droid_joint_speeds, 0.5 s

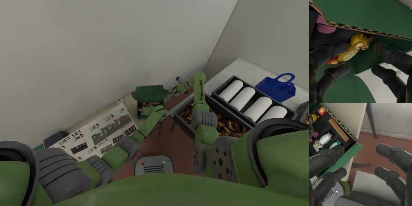R joints 16 8 54 29 69 -106 62, 614 -202 965, 22 53 -82, 74 -64 -22, 42, tips 18 -29 147, 18 29 147, -18 29 147, -18 -29 147. L joints -38 3 32 44 -18 -93 12, 542 57 852, 49 49 -72, -51 83 23, 34, tips 18 25 147, 18 -25 146, -18 -25 147, -18 25 146. Torso joints 823. Base. Head -5 58. Camera 102 -8 1656, 53 -5 -85, -9 -100 0

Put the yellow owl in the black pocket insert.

[0.00, 0.00, 0.00, 0.00, 0.00, 0.00, 0.00, 0.67, 0.000, 0.000, 0.000, 0.000, 0.000, 0.000, 0.000, 0.000, 0.000, 0.000, 0.000, 0.000, -0.01, -0.09, 0.12, 0.10, 0.07, -0.13, -0.03, 0.71, 0.000, 0.000, 0.000, 0.000, 0.001, 0.002, 0.000, 0.000, 0.000, 0.000, 0.000, 0.000, 0.000, 0.000, 0.000, 0.000, 0.00, 0.00]
